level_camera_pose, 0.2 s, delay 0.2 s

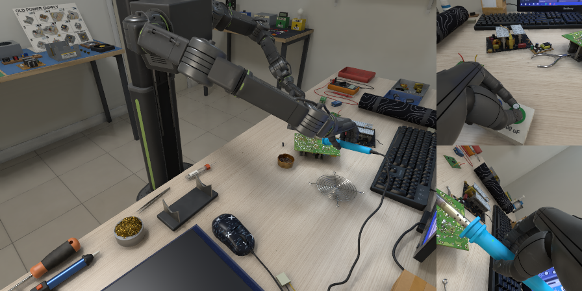R 361 435 638, 47 88 4, 68 -39 62, 16, tips 13 23 105, 18 51 106, 3 51 105, -10 49 103, -23 47 92. L 323 513 1002, -18 80 -58, -96 -1 28, 0, tips 13 -30 105, 13 -48 106, 6 -37 57, -8 -35 50, -18 -34 46. Base. Camera 553, 0 57 82, 100 1 0
R590609409547588504568461562016t500500500i500500500m500500500r500500500l500500500 L581628500482580442404499528000t500500500i500500500m500500500r500500500l500500500 B500500500

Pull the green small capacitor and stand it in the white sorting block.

R590609409547588504568461563001t498514496i499491497m500498499r500498499 L581629500t500495499i501507498r500501501
